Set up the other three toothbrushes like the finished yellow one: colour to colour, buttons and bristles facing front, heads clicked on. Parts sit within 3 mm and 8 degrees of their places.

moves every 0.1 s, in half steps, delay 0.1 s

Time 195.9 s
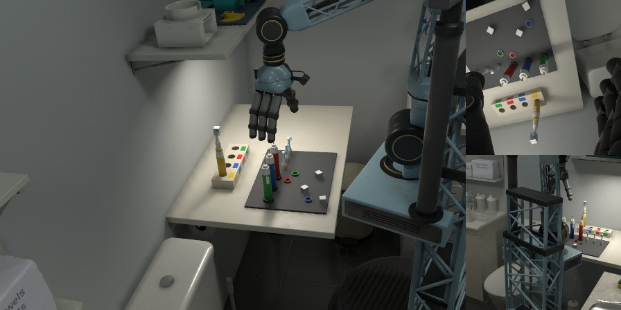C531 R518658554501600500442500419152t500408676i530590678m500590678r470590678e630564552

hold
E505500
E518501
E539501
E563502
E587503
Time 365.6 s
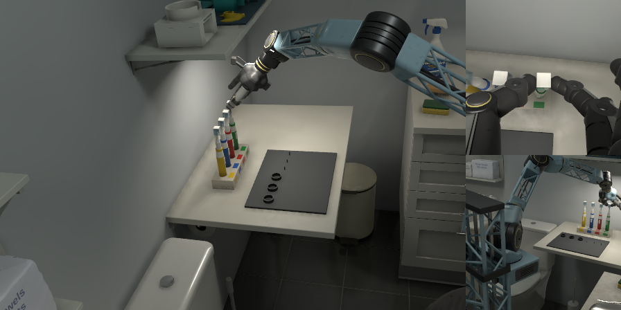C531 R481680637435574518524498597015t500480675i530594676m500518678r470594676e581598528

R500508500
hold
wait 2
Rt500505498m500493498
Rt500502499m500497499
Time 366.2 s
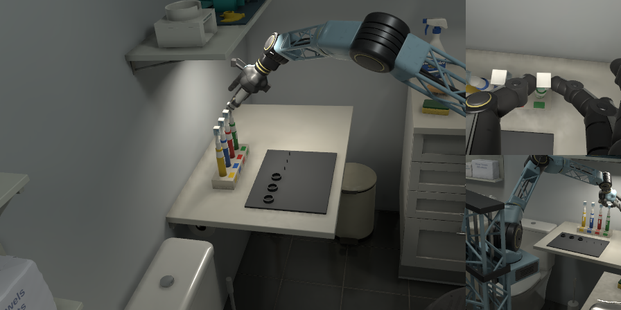C531 R481681637435574518524498597015t500480675i530594676m500518678r470594676e580599528

Rt500499500m500500499
Rm500501500
Rt500499500
Rt500499500m500501500
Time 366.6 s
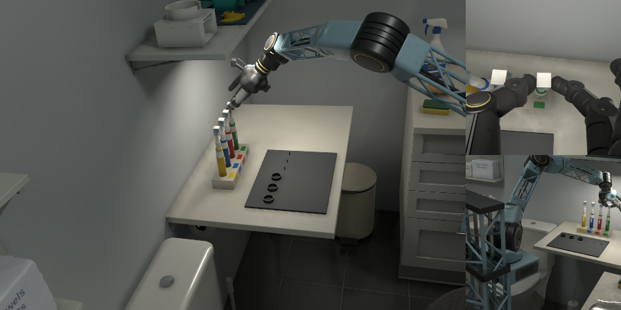C531 R481681637435574518524498597017t500479675i530594676m500519678r470594676e580599528

Rt500497500i500502499m500502500r500502499
Rt500494500i500507497m500505500r500507497
Rt500495500i500515492r500518490
Rt500497500i500521488r500520489
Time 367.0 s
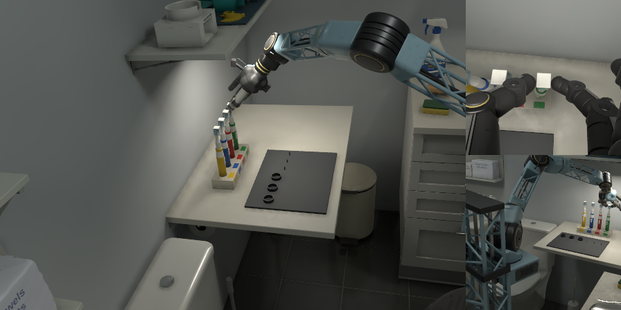C531 R481681637435574518524498597021t500477676i530596675m500521678r470596675e580599528

Ri500519488r500516490
Ri500516489r500512491
Ri500510492r500510492
Ri500506495
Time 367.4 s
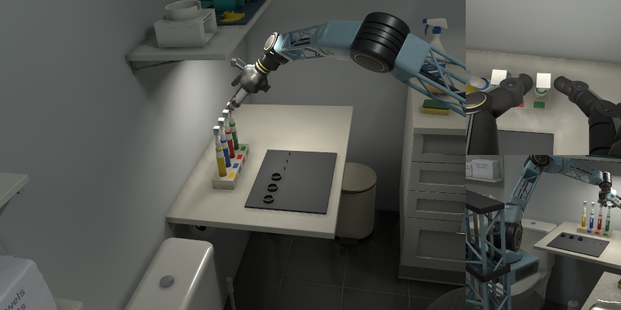C531 R481681637435574518524498597028t500474676i530618662m500525678r470616664e580599528

Ri500503497r500505496
hold
Ri500501499
hold
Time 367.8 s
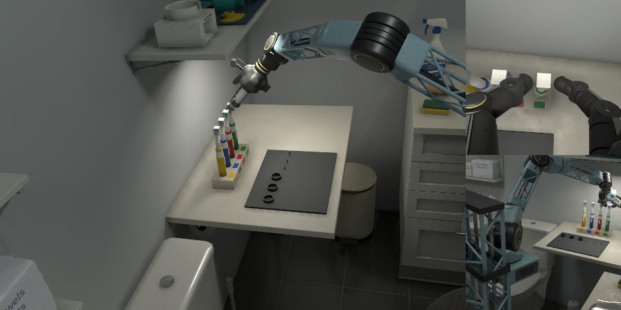C531 R481681637435574518524498597028t500474676i530624657m500525678r470624657e580599528

hold
hold
hold
hold
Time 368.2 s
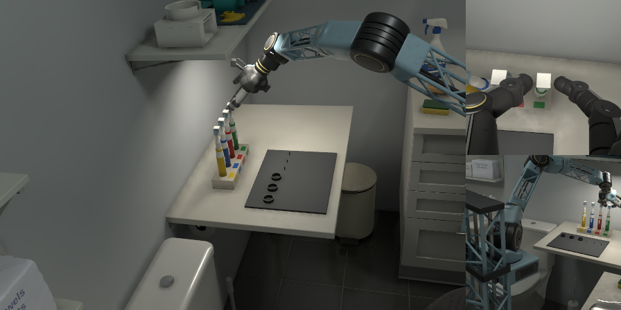C531 R481681637435574518524498597028t500474676i530624657m500525678r470624657e580599528

hold
R520500497
R538500490
R544496485e517472479
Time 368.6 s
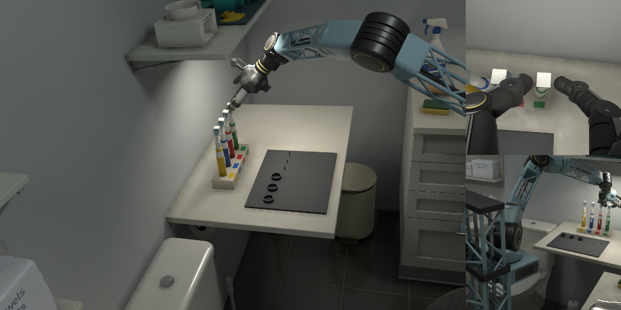C531 R482681637435574518524498597028t500474676i530624657m500525678r470624657e581598528

R538492477499502498500e515474473
R535484460499504496500e521468455
R534472440499504496500t500498500m500502500e528458439
R532466431501506494500t500494500m500505500e532458431
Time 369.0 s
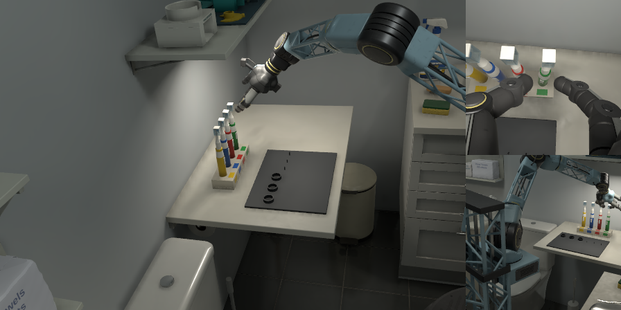C531 R490680632436574518525498597028t500474676i530624657m500525678r470624657e585591522

R528470432501506494500t500491500m500508500e534460433
R522476447t500489500m500511500e528470448
R517482464500502497500t500488500m500512500
R508492484t500488500m500512500
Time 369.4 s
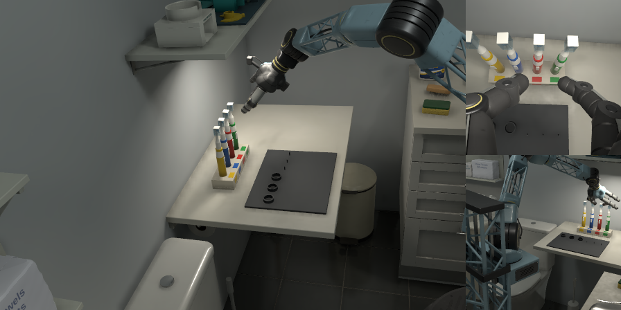C531 R497673619438576521528497596042t500466676i530624657m500532678r470624657e592583509

Rt500489500m500510500
hold
hold
R492500493t500502500m500497500
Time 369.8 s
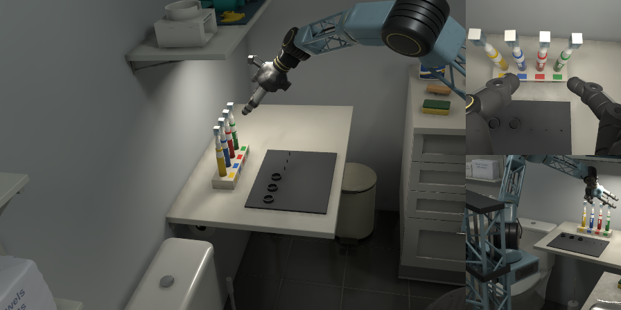C531 R498673616439576521529496596066t500455676i530624657m500544678r470624657e593582507

R480504488499500498500t500507500m500493500
R467508480499498496500t500511500m500490500
R459512477498498494500t500512500m500488500
R455512472498496491500t500512500m500488500e473532488
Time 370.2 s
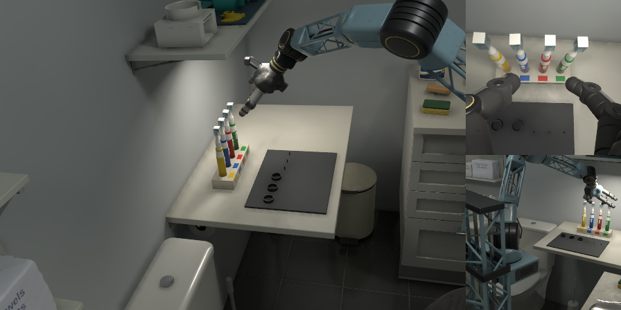C531 R494673614440577521528496596058t500458676i530624657m500539678r470624657e591583506

R454512470498496491500t500512500m500488500e470536488
R457512475498496494500t500502500m500497499e475532491
R465510479499498496500t500505499i500496504m500492498r500495504e481524495
R476506486t500502500i500501500m500497500r500501500
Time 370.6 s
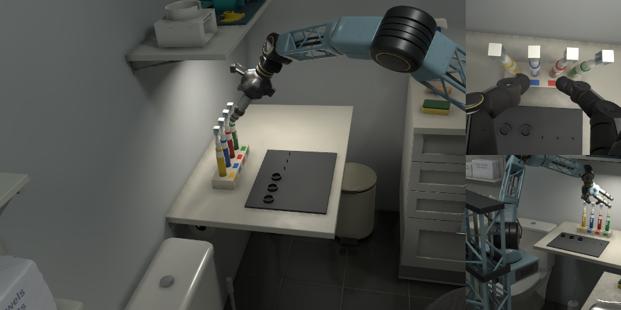C531 R485676608444581518526496597033t500470676i530624657m500527678r470624657e586590504

R483504488499500498500t500505500m500496500
Rt500501500i500501499m500500501
R497500500t500504499i500498501m500495498r500498502
Rt500502500i500501499m500500501r500501500
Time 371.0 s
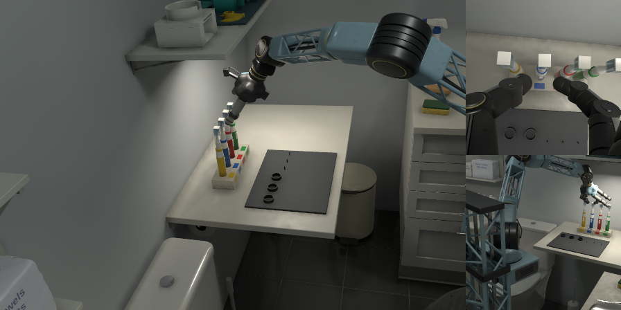C531 R481677606446582518526496597027t500473676i530624658m500523678r470624657e584593503

Ri500502498m500497499r500499501
Rt500500501i500505496m500502501r500501499
R491504505i500505496
R478508507r500503497
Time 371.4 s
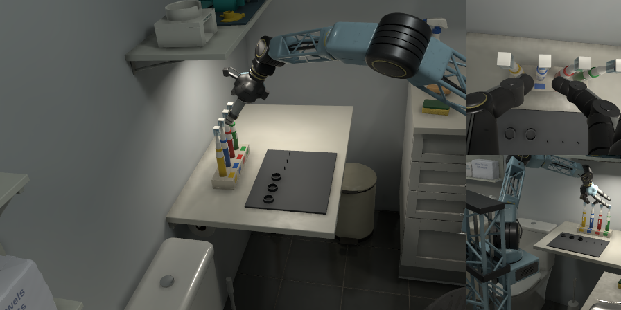C531 R481677606445582518526496597023t500475676i530621660m500521677r470622659e584593503

R470514511i500501499r500504496
R470514511t500501500i500501499
R473510508
R478508505r500504496
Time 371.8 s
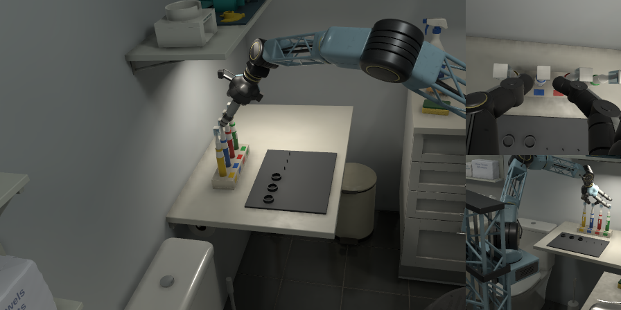C531 R475679608446582517526496597025t500474676i530623658m500523678r470622660e581597506

R490504503
hold
hold
R500500500t500502500m500499500r500503497
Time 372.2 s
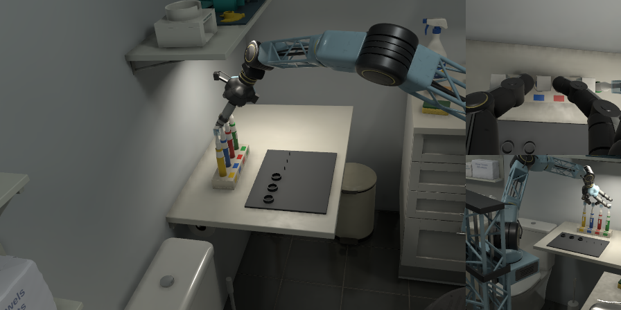C531 R472681609445582517526496597025t500475676i530623658m500523678r470622660e579599508

Rt500505500m500495500
Rt500505500
Rt500505500m500495500
Rt500503499i500501499m500497499r500503497
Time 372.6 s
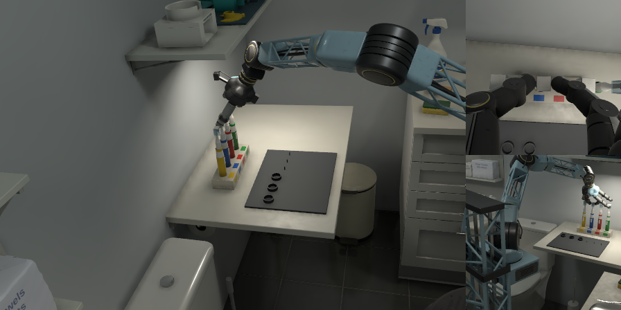C531 R472681609445582518526496597018t500478676i530623658m500520678r470621660e579599508

Rt500505498i500498501m500493497r500500499
Rt500505498i500493505m500491497r500496504
R501496502t500506498i500491507m500491497r500493505
R501494502i500493505r500493505
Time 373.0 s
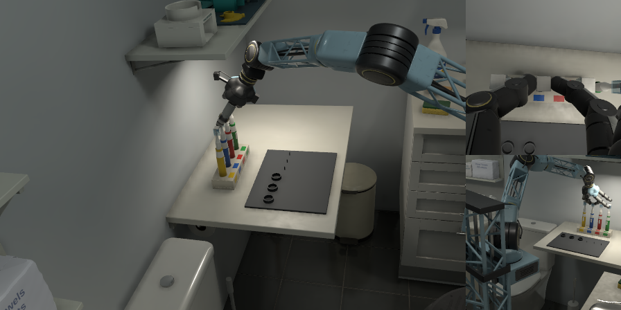C531 R472681609445582518526496597015t500480676i530618663m500518678r470618663e579599508

R500494500i500496502r500492505
Ri500499501r500492505
Rr500492505
R501500502i500503498r500492505
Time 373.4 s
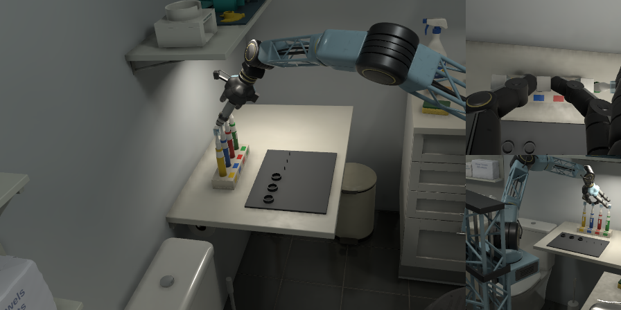C531 R472680609445582517526496597015t500480676i530605672m500518678r470609669e579598508

Rr500492504e498504497
hold
hold
Rr500495502
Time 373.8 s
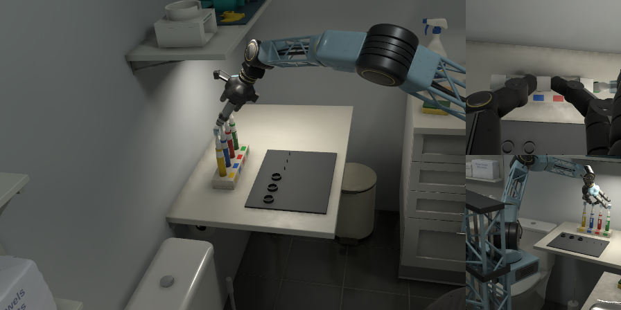C531 R472680609445582518526496597015t500480676i530606672m500518678r470599674e579599507

hold
hold
hold
hold
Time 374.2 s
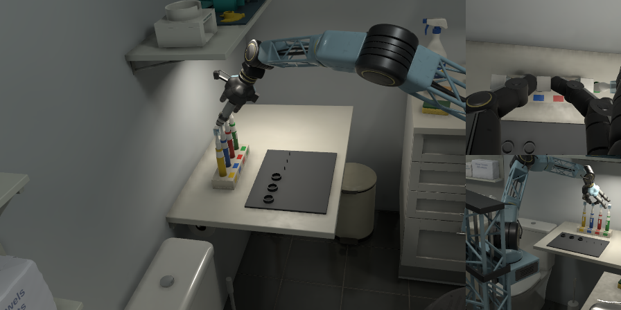C531 R472680609445582518526496597015t500480676i530605672m500518678r470595676e579599507

hold
hold
hold
R500502500496502501500
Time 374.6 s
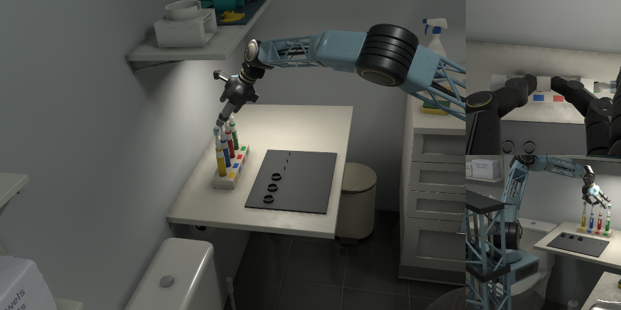C531 R472680609445582518526496597015t500480676i530605672m500518678r470595676e579599507

R500504500490504503500
R501504502490504503500
hold
hold
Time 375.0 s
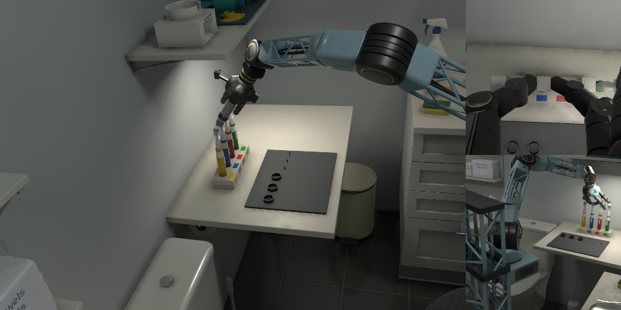C531 R472680609444582515528502596015t500480676i530605672m500518678r470595676e579599509

hold
hold
hold
Rt500505498m500492497
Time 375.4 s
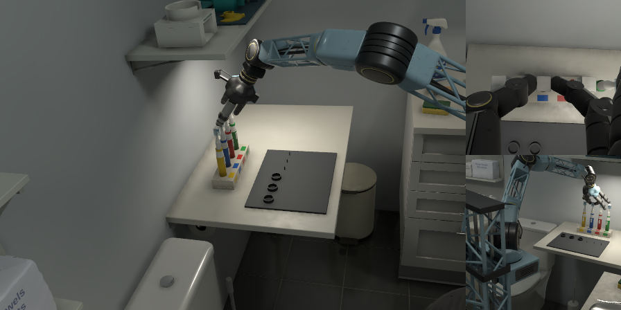C531 R472680609444582514528502596015t500480676i530605672m500518678r470595676e579599509

Rt500502499i500501499m500496499
Rt500499500i500501500m500501500
hold
Rt500499500i500502499m500501500
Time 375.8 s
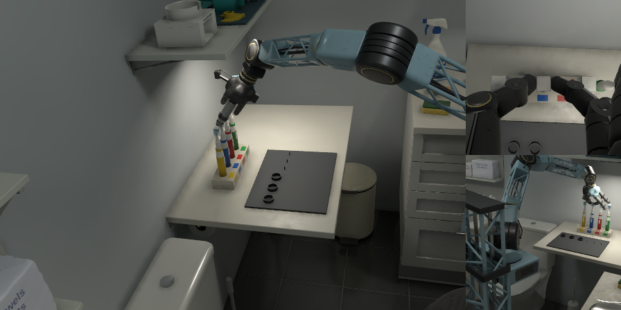C531 R472680609444582514528502596016t500480676i530604673m500519678r470595676e579599509

Rt500499500m500501500
Rt500498500i500499501m500502500
Rt500497500i500499500m500503500
Rt500497500i500503498m500502500r500505497
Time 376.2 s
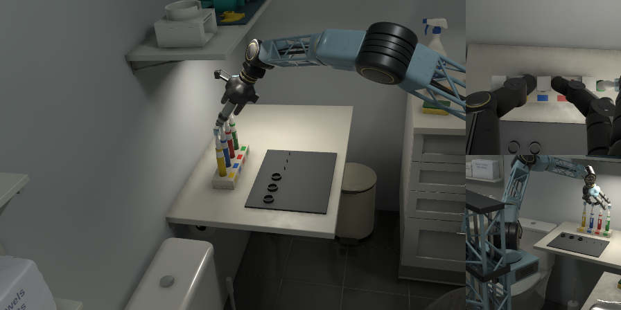C531 R472680609444582514528502596019t500478676i530606672m500521678r470595676e579599509

Ri500512492r500516492
Ri500512492r500517491
Rt500499500i500516488r500520487
Ri500510492r500515489
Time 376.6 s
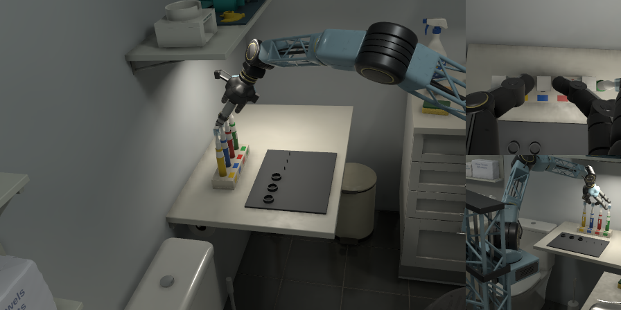C531 R472680609444582514528502596023t500476676i530611668m500522678r470607670e579599509

Ri500509492r500512491
Ri500506495r500507494
Rr500503497
Rr500501499
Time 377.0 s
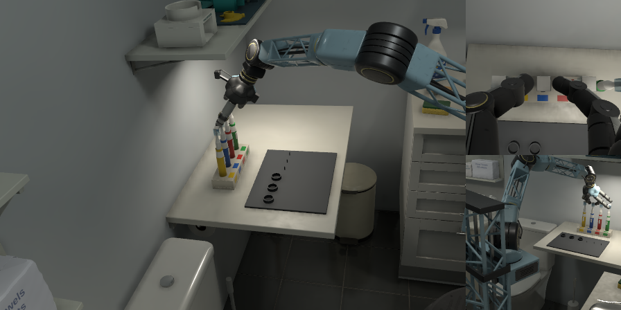C531 R472680609444582514528502596024t500475676i530622659m500522678r470624658e579599509

hold
Rr500503497
R504492499r500504496
R516476495
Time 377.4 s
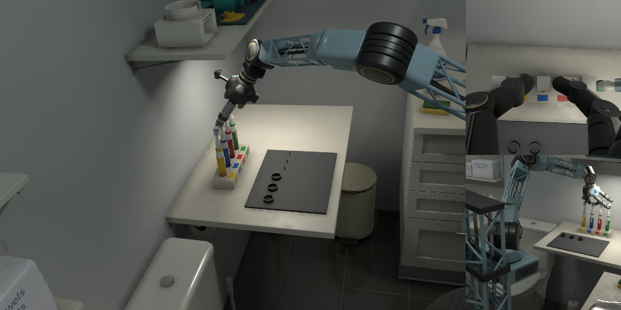C531 R472680609444582514528502596024t500475676i530625657m500522678r470622660e579599509

R528462493
R532460495e520472484
R531474506501498502500e518478494
R531500526502494506500e516480513
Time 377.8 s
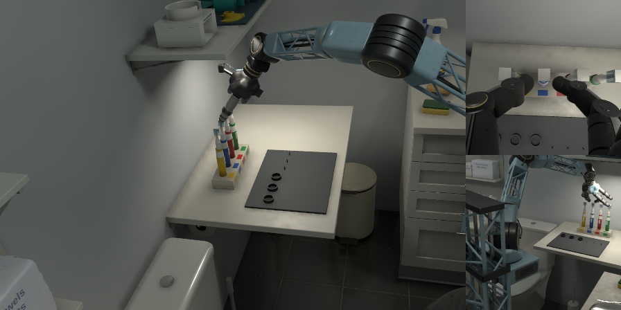C531 R477674608444582514528502596024t500475676i530625657m500522678r470621660e583594507

R534522547506492511500e513482536
R533536561507488515500e510486551
R530544563506486518500e507494563
R529548569508484519500e503502574
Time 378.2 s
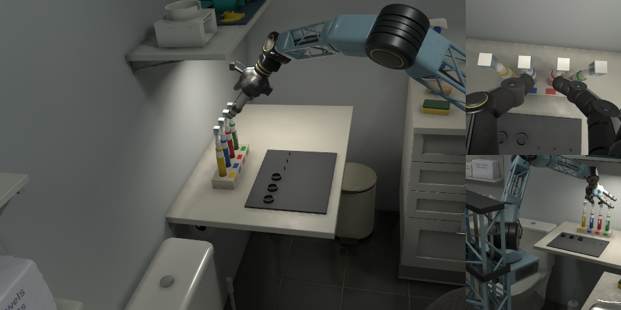C531 R483677616438577514522500598024t500475676i530625657m500522678r470621660e585590513

R526550571508484519500e498512581
R519546569506486518500e492524577
R514542560504488515500e489530567
R510532548502492509500
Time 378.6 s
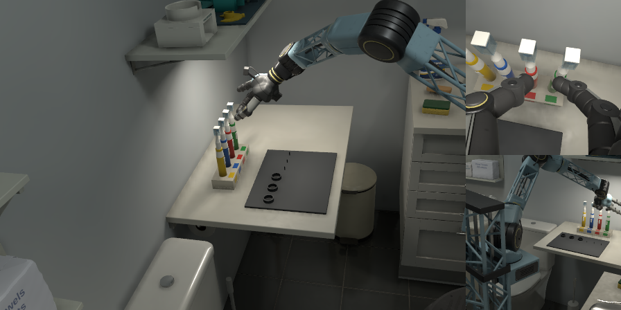C531 R488687630427568510511497599024t500475676i530625657m500522678r470621660e585592529

R505522532
R501508514500500503500
R500502503
hold
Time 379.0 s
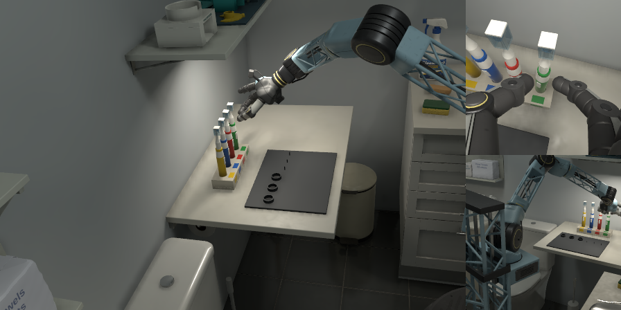C531 R489692637424564508508497600024t500475676i530625657m500522678r470621660e583597537

hold
R488500501
R476500501
R467502503
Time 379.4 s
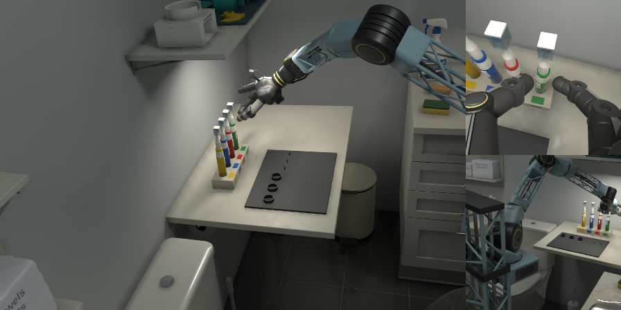C531 R488692637424564508508497600024t500475676i530625657m500522678r470621660e583597537

R467500503
R472500504
R477500503
R486500501
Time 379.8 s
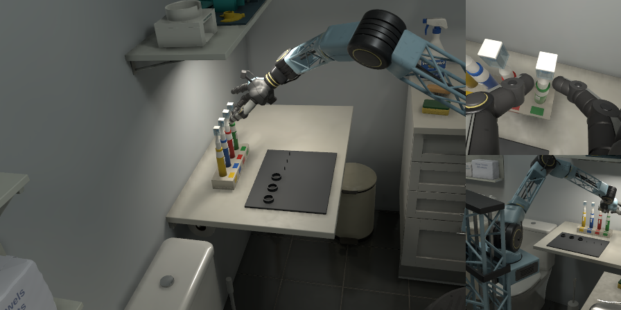C531 R481692638424564508508497600024t500475676i530625657m500522678r470621660e581600538

hold
hold
Rt500502500m500498500r500504497
Rt500505500m500495500
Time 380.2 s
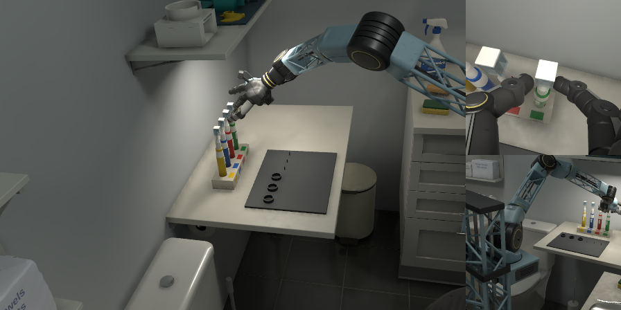C531 R480692638424564508508497600024t500475676i530625657m500522678r470621660e581601538

hold
Rt500505500m500495500
Rt500505500m500495500
Rt500505500m500495500
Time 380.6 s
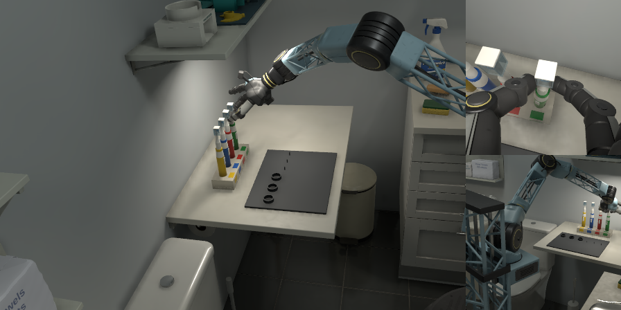C531 R480692638424564508508497600014t500480676i530625657m500517678r470624657e581601538

Rt500505500m500495500
Rt500504498m500492497r500499501
Rt500513494i500496503m500478490r500494505
Rt500521489i500493506m500466481r500493506
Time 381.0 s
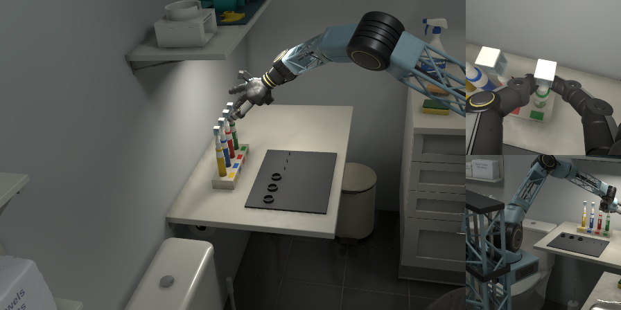C531 R480692638424564508508497600010t500482676i530624657m500515679r470624657e581601538

Rt500524487i500493506m500463478r500493506
Rt500525488i500492506m500462478r500492506
Rt500525488i500492506m500462478r500492506
Ri500492506m500461477r500492506
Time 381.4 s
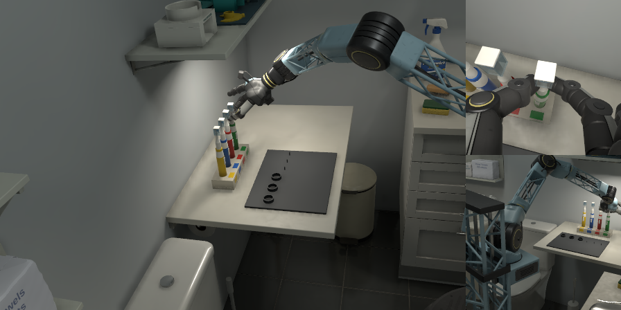C531 R480692638424564508508497600007t500484675i530616665m500514678r470615665e581601538

Rt500525487i500492505m500460476r500492505
Rt500526487i500492505r500492505
R501500502500494500500i500493504
R501500502500490500500i500493504r500494504e496510514
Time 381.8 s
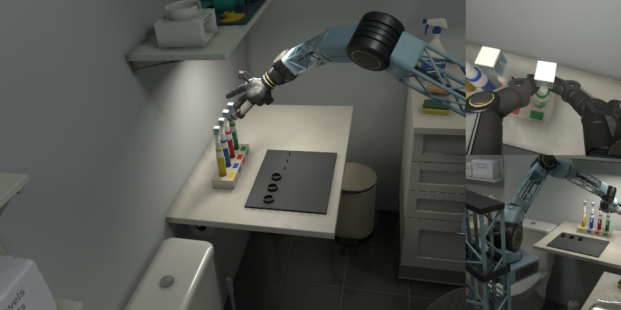C531 R480692638424564508507497600006t500484675i530606671m500514678r470606671e581601538

R501500504500486500500
R498500501500484500500i500495503r500496502
R500500503500480500500i500496502r500499500
R502500503500478500500
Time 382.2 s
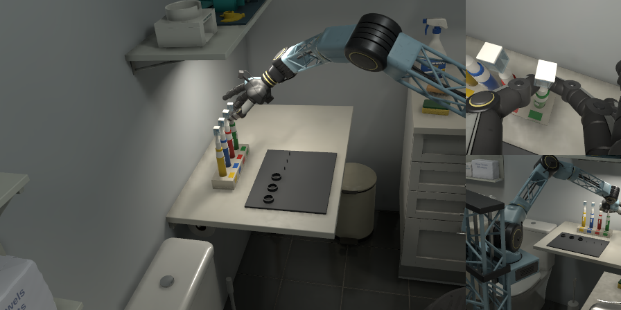C531 R479692638423564500497497600006t500484675i530600674m500514678r470600674e580603542

R500500503500478500500r500499500
R500500503500478500500i500499500r500497501
R500500503498476501500
R501500504498476501500i500498500r500496502
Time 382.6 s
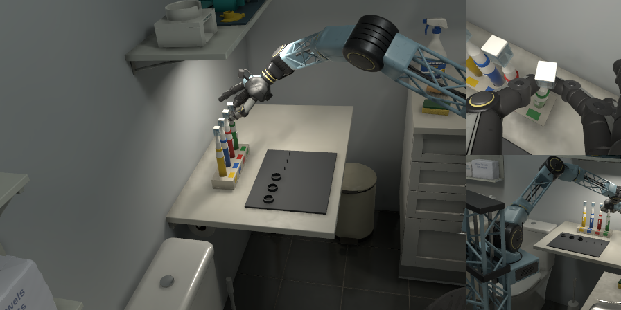C531 R479692638424564488481496598006t500484675i530597676m500514678r470598675e581606550

R501500504500476500500e499530541
R500500503500474500500
R500500503500476500500
R498500504498476501500
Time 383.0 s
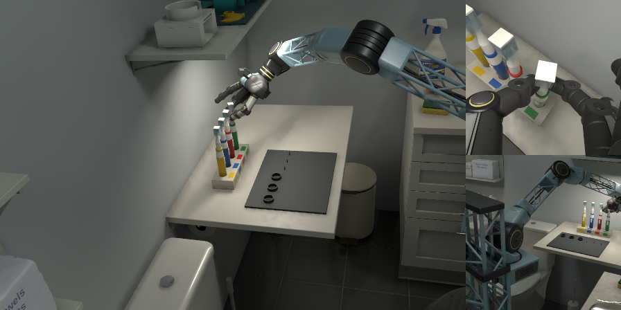C531 R479692639428564474464496593006t500484675i530595676m500514678r470595676e581612558

R500500503499478498500
R498500504500478500500
R498500501500480500500
R498500501498482501500
